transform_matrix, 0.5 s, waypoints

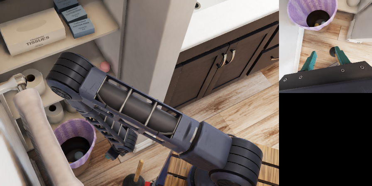R 545 -222 483, 26 -9 -96, -34 -94 0, 59. Camera 420 340 2010, 5 -51 -86, -96 -26 10
matrix: 0.905 -0.336 0.260 0.545 -0.323 -0.942 -0.095 -0.222 0.277 0.002 -0.961 0.483; gripper: 0.059

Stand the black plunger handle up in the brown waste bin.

matrix: 0.770 -0.633 0.077 0.423 -0.631 -0.774 -0.054 -0.228 0.094 -0.007 -0.996 0.485
